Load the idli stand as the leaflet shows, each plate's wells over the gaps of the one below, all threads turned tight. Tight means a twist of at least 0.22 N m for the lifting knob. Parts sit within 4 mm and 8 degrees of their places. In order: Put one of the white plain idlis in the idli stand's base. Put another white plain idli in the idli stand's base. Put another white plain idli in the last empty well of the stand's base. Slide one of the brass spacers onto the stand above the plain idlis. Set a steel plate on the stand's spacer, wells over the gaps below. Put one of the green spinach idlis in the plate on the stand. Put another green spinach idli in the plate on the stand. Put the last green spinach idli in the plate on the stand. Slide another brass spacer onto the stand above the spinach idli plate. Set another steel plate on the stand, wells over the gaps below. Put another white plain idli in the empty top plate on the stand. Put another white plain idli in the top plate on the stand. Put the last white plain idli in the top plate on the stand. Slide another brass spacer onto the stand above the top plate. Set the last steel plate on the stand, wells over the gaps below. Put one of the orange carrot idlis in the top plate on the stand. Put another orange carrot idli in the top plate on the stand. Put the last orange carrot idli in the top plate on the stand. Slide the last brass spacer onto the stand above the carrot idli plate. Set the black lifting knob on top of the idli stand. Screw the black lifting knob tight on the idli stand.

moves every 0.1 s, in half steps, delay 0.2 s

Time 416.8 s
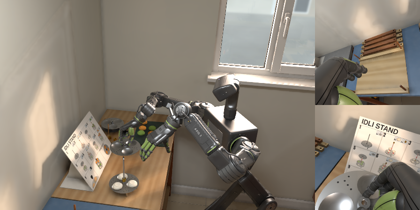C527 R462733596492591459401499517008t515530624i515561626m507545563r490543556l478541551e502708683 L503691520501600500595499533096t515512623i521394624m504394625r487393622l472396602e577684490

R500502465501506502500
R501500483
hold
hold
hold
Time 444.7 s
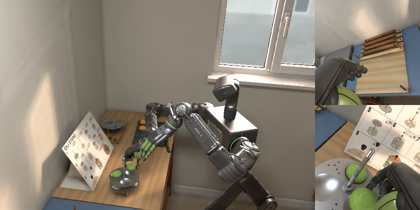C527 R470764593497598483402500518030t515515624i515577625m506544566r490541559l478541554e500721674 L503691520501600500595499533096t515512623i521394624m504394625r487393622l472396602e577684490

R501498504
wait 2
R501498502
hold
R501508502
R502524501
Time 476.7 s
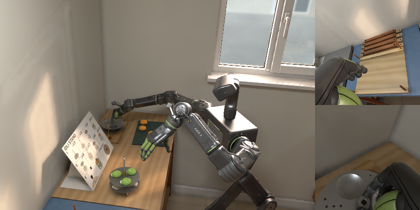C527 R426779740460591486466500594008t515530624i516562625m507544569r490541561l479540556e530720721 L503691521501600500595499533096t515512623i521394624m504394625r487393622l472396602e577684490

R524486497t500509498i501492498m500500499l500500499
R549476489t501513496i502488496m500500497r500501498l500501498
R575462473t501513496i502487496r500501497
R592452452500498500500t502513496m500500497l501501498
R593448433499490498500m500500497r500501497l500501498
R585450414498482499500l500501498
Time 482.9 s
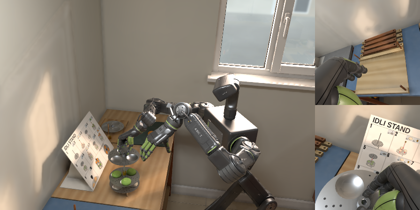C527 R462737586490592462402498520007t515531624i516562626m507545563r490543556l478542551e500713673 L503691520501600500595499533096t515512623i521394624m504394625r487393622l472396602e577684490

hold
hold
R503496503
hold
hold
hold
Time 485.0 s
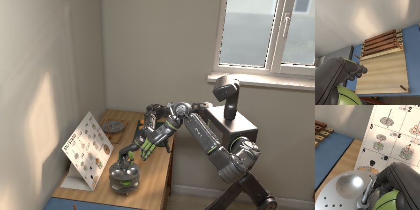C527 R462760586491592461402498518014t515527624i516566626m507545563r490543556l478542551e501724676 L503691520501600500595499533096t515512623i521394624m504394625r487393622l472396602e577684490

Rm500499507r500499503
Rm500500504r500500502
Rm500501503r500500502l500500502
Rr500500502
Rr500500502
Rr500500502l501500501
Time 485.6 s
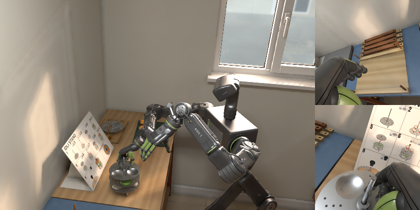C527 R462760586491592461402498518019t515523624i516571626m507544574r490541564l478540557e501724676 L503691520501600500595499533096t515512623i521394624m504394625r487393622l472396602e577684490

Rr500499502l501499502
R502500499t500504500i500494500
hold
Rt500504500i500494499
Rt500504500i500494499
Ri500495500
Rt500503500
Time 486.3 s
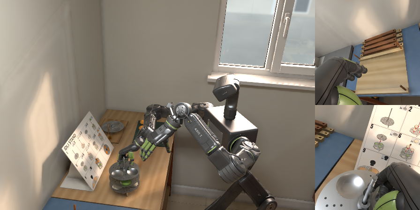C527 R462761585491592461402498518013t515527624i516565625m507544574r490540566l479539559e501724676 L503691520501600500595499533096t515512623i521394624m504394625r487393622l472396602e577684490

Rt500504500i500502500
Rt500501500
Rt500503499i501494498m500500499r500500499
Rm500500497r500500497l500500498
hold
Rt500503499i500495499m500500497r500500497l500500497
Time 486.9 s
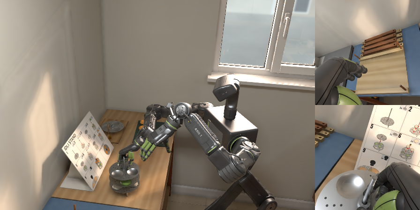C527 R462761585491592461402498518008t515530624i516563625m507544574r490540566l479539559e501724676 L503691520501600500595499533096t515512623i521394624m504394625r487393622l472396602e577684490

Rt500504499m500500497
Rr500501498l500501498
hold
Rt500505499i501494499
R502494501t501509497i502489497m500500498r499501498l501500499
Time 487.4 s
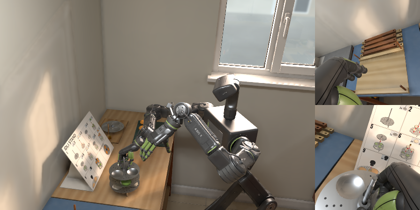C527 R462761585491592461402498518008t515530624i515562625m507544569r491540562l478540556e501724676 L503691520501600500595499533096t515512623i521394624m504394625r487393622l472396602e577684490

R502492501500498500500t501512497i502487496m500500497r499500497l500501498
R502494501500490500500r500500497
R501494502500482500500i502487496m500500497r500501497l500501498
R501496502500486500500m500500497l500500498
hold
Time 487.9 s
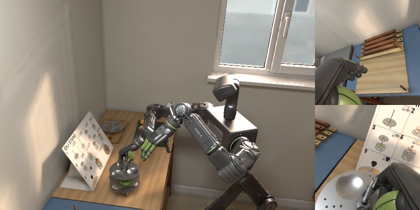C527 R462760585493592461401498513007t515531624i515561625m507544566r490541558l478541553e501724677 L503691520501600500595499533096t515512623i521394624m504394625r487393622l472396602e577684490

R502498501
R502500501t501509498i501490497m500501499r500501499
R502500501t500503499i500497499m500501500r500501500
Rt500499500i500501500m500500501r500500501
Rt500497500i500503500r500499501
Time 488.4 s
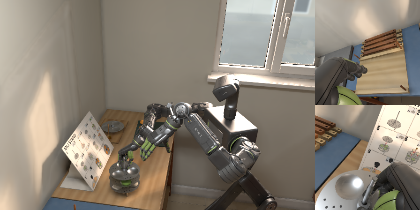C527 R462760585495592461400498508007t515530624i515561625m507545563r490543556l478541551e502724678 L503691520501600500595499533096t515512623i521394624m504394625r487393622l472396602e577684490

Rt500495500i500505500r500499500
Rt500492500i500509500m500498503r500500502l500500503
Rt500495500i500507500m500498504r500499502l500499503
Rt500498500m499499507r500499506l501497504
Rm499500506l501498504
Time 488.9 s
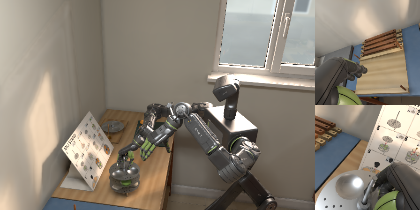C527 R462760585495592461400498508018t515524624i515569626m507543566r490542558l478541553e502724678 L503691520501600500595499533096t515512623i521394624m504394625r487393622l472396602e577684490

Rm499501505
Ri499499500r500500502
Rr500500502l501500502
Rr500500502
Ri500499500
R502500499l500500501
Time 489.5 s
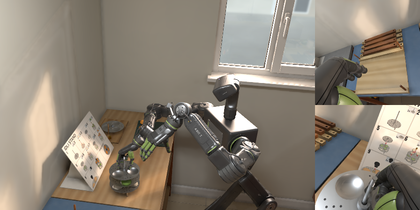C527 R462760585495592461400498509019t515523624i515571626m506543573r490541565l479539559e502724678 L503691520501600500595499533096t515512623i521394624m504394625r487393622l472396602e577684490

Rt500504500i500494500
hold
R502498501t500504500i500494499
Rt500504500i500493499
Ri500495500
Rt500503500i500496500
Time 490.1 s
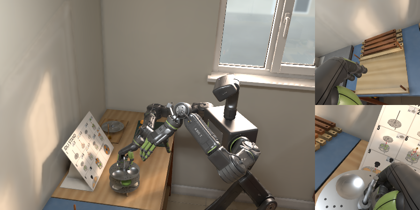C527 R462761585495592461400498508013t515527624i515566626m506543573r490541566l479539560e502724678 L503691520501600500595499533096t515512623i521394624m504394625r487393622l472396602e577684490

Rt500504500i500501500m500500501
hold
Rt500502499i501495499m500500499l500500499
Ri501492498m500500497r500500498l500501498
Rt500502499r500500497l501500497
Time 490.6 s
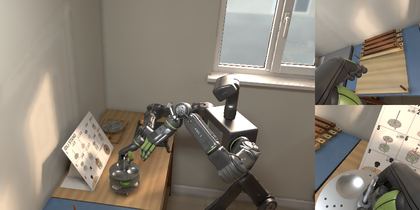C527 R462761585495592461400498508008t515531624i515564626m506543574r490541566l479539560e502724678 L503691520501600500595499533096t515512623i521394624m504394625r487393622l472396602e577684490

Ri500495499m500500497l501500497
Rm500500497r500500497l500501498
hold
Rm500500498l500501499
Rt501505499i501493498
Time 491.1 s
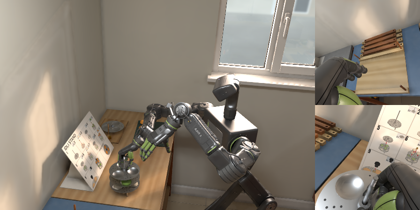C527 R462761585495592461400498509008t515530624i515562626m506544570r490541562l479539556e502724678 L503691520501600500595499533096t515512623i521394624m504394625r487393622l472396602e577684490

R502494501t501510498i502489497m500500498r500501498l500500499
Rt501512497i502487496m500500497r500501497l500501498
R504494501500508500500
R504494501500514500500t501512497i502486496m500500497r499501497l500501498
R502494501498512501500l500501498
Rm500501498
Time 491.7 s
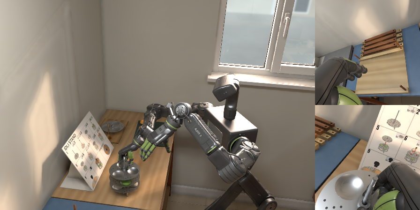C527 R462761585494592461401498511007t515531624i515561626m506544566r490542559l478541554e502724677 L503691520501600500595499533096t515512623i521394624m504394625r487393622l472396602e577684490

R502498501500500500500
R502502501t502510498i502490497
Rt500503499i500497499
Rt500499500i500501500m500499501
Rt499497500i499503500
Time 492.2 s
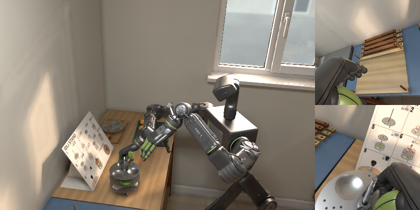C527 R462761585492592461401498516007t515530624i516561626m506545564r490542557l478542552e501725676 L503691520501600500595499533096t515512623i521394624m504394625r487393622l472396602e577684490

Rt500495500i500505500
Rt500491500i499510499m500501503r500500502l501498503
Rt501495500i500508500m500500504r500498507l500499503
Rt500498500i500504500l501498505
Rm500500502r500500504l500500503
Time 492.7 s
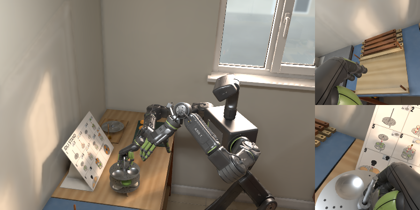C527 R462761585492592461401498516019t515523625i515569625m506544566r490542558l478541553e501725676 L503691520501600500595499533096t515512623i521394624m504394625r487393622l472396602e577684490

Rm500500502r500500502l500500502
Rm500500502r500500502l500500502
Rm500500502
Rm500500502r500500502
R503496503m500500502
R506486519500498500500m500500502l501500501
R510476541500496500500t500495500i500505500m500500502e509480543
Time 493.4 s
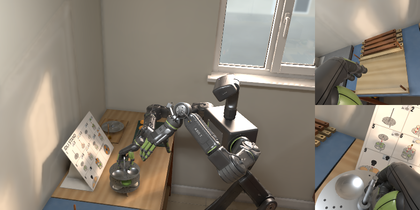C527 R462761585492592461401498516020t515522625i515572626m506544571r490541566l478540558e501725676 L503691520501600500595499533096t515512623i521394624m504394625r487393622l472396602e577684490

R520476573500490500500t500483500i500517500m500500502l501499501
R529484602500484500500
R532494620498480499500
R534504626498476499500
R535512625499472498500
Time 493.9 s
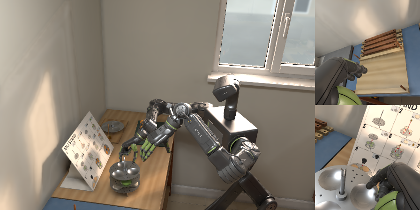C527 R466757600495592461400498509040t515509625i515585626m506544574r490541566l479539560e507722693 L503691520501600500595499533096t515512623i521394624m504394625r487393622l472396602e577684490

R537516623499470498500
R538520620499468498500
R538524618500468500500
R534528615500468500500
R533528611499470498500
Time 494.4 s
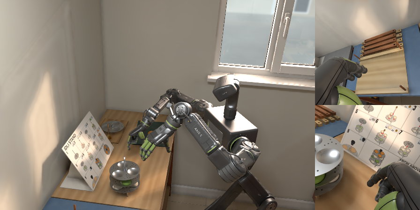C527 R476761634507591460402499482046t515505624i515588626m506544574r490541566l479539560e535716725 L503691521501600500595499533096t515512623i521394624m504394625r487393622l472396602e577684490

R532528607498472499500
R534530607498472501500
R535530609500470500500e554490513
R538532612502470499500e545502510
R537530608500474500500
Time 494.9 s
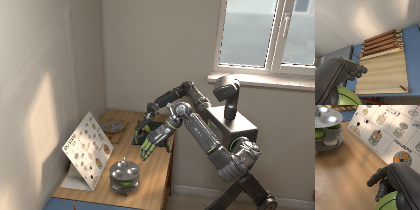C527 R485769666518591462410499456046t515505624i515588626m506544574r490541566l479539560e559708735 L503691521501600500595499533096t515512623i521394624m504394625r487393622l472396602e577684490

R535528602499478498500
R529520583500484500500
R520512559500490500500
R512506532502494499500
hold
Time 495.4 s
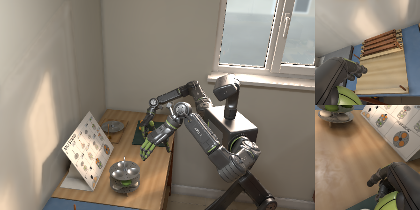C527 R494777694526590466421499438046t515505624i515588626m506544574r490541566l479539560e568708737 L503691521501600500595499533096t515512623i521394624m504394625r487393622l472396602e577684490

R502498499
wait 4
R501498498
hold
R501498498
hold
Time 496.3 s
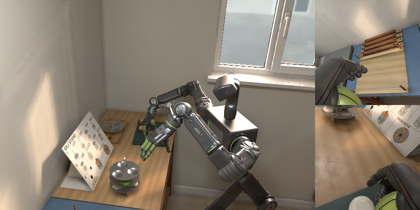C527 R495779699527591467423500436046t515505624i515588626m506544574r490541566l479539560e568708737 L503691521501600500595499533096t515512623i521394624m504394625r487393622l472396602e577684490

hold
R502518499
R500536500t500505500i500497500
R499540498
R501532498i500497500
R502516499t500504500i500497500
Ri500497500
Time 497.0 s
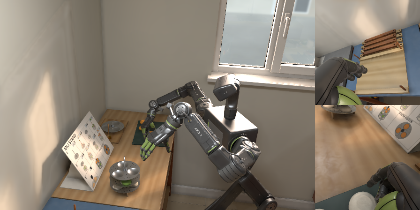C527 R495785699527590467423500436041t515509625i515586626m506544574r490541566l479539560e565709736 L503691521501600500595499533096t515512623i521394624m504394625r487393622l472396602e577684490

Rt500503500i500496500
Rt500503500i500496500
R502498499t500503500i500496500
Rt501503500i500495500
Rt501499500i500498500
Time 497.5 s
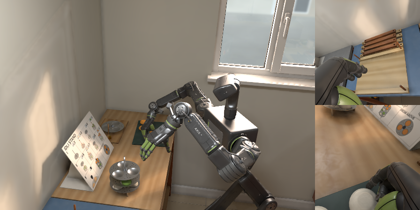C527 R495787699527591467423500436033t515514625i515580626m506544574r490541566l479539560e564710736 L503691521501600500595499533096t515512623i521394624m504394625r487393622l472396602e577684490

Rt500503499i500496499m500500499r500500499l500500499
Rt499506499i500495499m500500497r500500497l500500497
Rt499507499i500494499
Rt500507500m500500497r500500497l501500497
Rm500500497r500500497
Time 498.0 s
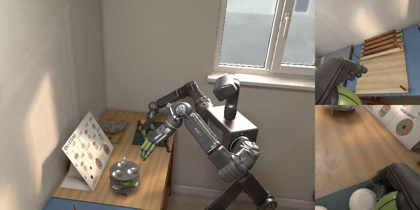C527 R495788699527591467423500436031t514515624i515578625m506544572r490540564l479539557e564710736 L503691521501600500595499533096t515512623i521394624m504394625r487393622l472396602e577684490

Rt501506500m500500497l501501498
Ri501494500m500500497r500500497l500501498
R501496496
R494486481
R486476460m500500499r500501499l500501499
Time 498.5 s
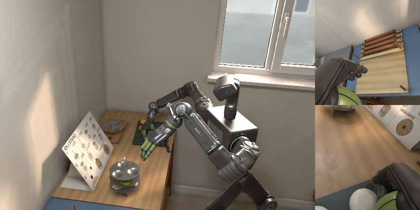C527 R495787699527591467423500436030t515515624i515578626m506544567r490540560l479540554e564710736 L503691521501600500595499533096t515512623i521394624m504394625r487393622l472396602e577684490

R477462436500498500500
R468452416500496500500
R462446403500496500500
R461444397498496501500
R462446393498494501500
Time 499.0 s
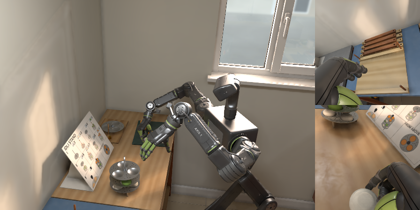C527 R488777680528591468424500435030t515515624i515578626m506544566r490541559l478541553e558710735 L503691521501600500595499533096t515512623i521394624m504394625r487393622l472396602e577684490

R462450393500494500500
R461452393501494502500
R463454390501494502500
R462456388500494500500e415508452
R462460388498494501500e414498444
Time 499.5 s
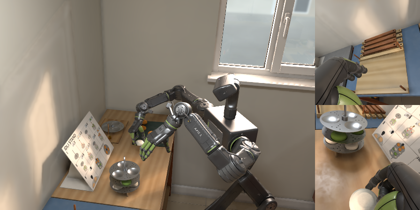C527 R477765654529591470428500431030t515515624i515578626m506544566r490541559l478541553e543714729 L503691521501600500595499533096t515512623i521394624m504394625r487393622l472396602e577684490

R462466388498494501500
R464470388500494500500
R465474383501494502500
R466480385501494502500
R468486393
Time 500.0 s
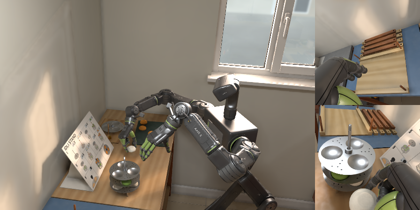C527 R467756622532590471433500426030t515515624i515578626m506544566r490541559l478541553e520714712 L503691521501600500595499533096t515512623i521394624m504394625r487393622l472396602e577684490

R474488406499498502500
R481490430499498502500e466492437
R489494455
R496496480
R501498496
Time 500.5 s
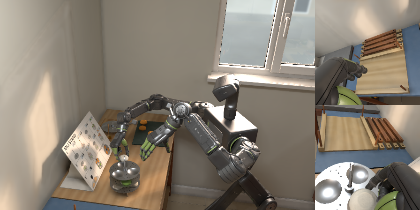C527 R459753597532591473435500424030t515515624i515578626m506544566r490541559l478541553e505713690 L503691520501600500595499533096t515512623i521394624m504394625r487393622l472396602e577684490

hold
hold
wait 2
R502498501
R503498503
hold
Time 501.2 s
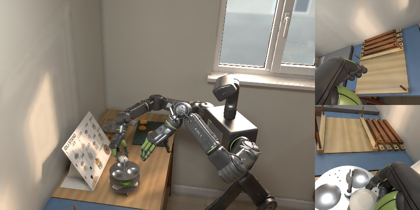C527 R458753596532591472435500424030t515515624i515578626m506544566r490541559l478541553e504713688 L503691520501600500595499533096t515512623i521394624m504394625r487393622l472396602e577684490

R502498501
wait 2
R502514501
R501530504
R501534504
R501524502t501504500i500496500
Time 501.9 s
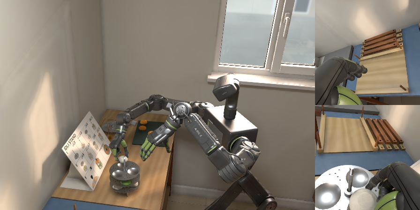C527 R459756596532591472435500424030t515515624i515578626m506544566r490541559l478541553e504715688 L503691520501600500595499533096t515512623i521394624m504394625r487393622l472396602e577684490

R502512499t500501500i500499500
Rt500499500i500501500
Rt500497500i500503500
Rt500495500i500505500
R502498501t500492500i500508500m500500504r500500502l500500502
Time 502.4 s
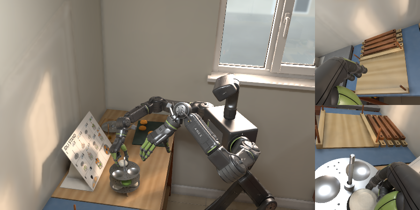C527 R458761596532591472435500424032t515515625i515579626m506544566r490541559l478541553e504716688 L503691521501600500595499533096t515512623i521394624m504394625r487393622l472396602e577684490

Rt500495500i500505500m500500506r500499505l500500503
Rm500500506l500498505
Rm500500504r500499504l501498503
Rr500500502l501499503
Rr500500502
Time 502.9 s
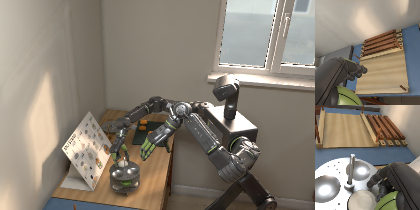C527 R458761596532591472435500424042t515507625i515586626m506544572r490540563l478540556e504716688 L503691520501600500595499533096t515512623i521394624m504394625r487393622l472396602e577684490

hold
hold
R507480508500498500500
R513462521502494501500t500498500i500502500
R523456549504488507500
R536460577507484508500
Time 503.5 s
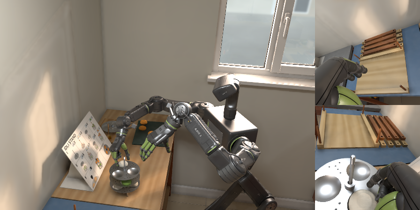C527 R459758598532591473436500423043t515507625i515586626m506544574r490540566l479539559e505716689 L503691520501600500595499533096t515512623i521394624m504394625r487393622l472396602e577684490

R544474598508478512500e540484571
R549490607508472514500
R552504610511468516500
R554510609510466518500
R555518607508466519500
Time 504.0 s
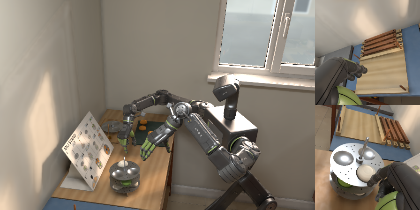C527 R469752622526596485452499412045t514506625i515588626m506544574r490540566l479539559e514712706 L503691521501600500595499533096t515512623i521394624m504394625r487393622l472396602e577684490

R555522607508464520500
R555526607507462523500
R555528607505462524500
R557532606503462524500
R556532604502460522500
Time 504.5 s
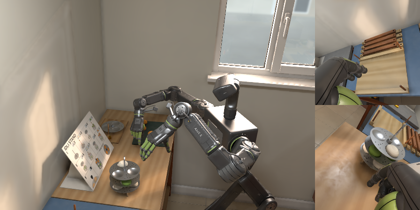C527 R483758652508600498484499401045t514506625i515588626m506544574r490540566l479539559e534713724 L503691521501600500595499533096t515512623i521394624m504394625r487393622l472396602e577684490

R558534604501460523500
R558534604499462523500e592490527
R558534604496466522500e592494521
R558534604496466520500
R558532604496468520500
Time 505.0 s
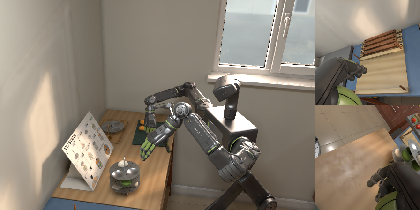C527 R497768682486599497520500402045t514506625i515588626m506544574r490540566l479539559e560710735 L503691521501600500595499533096t515512623i521394624m504394625r487393622l472396602e577684490

R560532603494470516500
R557526593494474514500
R551520579495480512500
R536514558498488507500
R524508537499492504500
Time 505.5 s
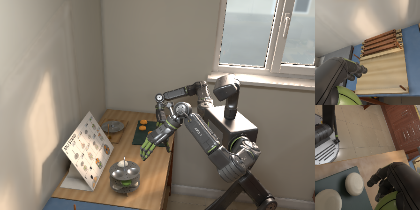C527 R513777709472595485545499411045t514506625i515588626m506544574r490540566l479539559e580708737 L503691521501600500595499533096t515512623i521394624m504394625r487393622l472396602e577684490

R511502516
hold
hold
hold
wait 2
R499498496
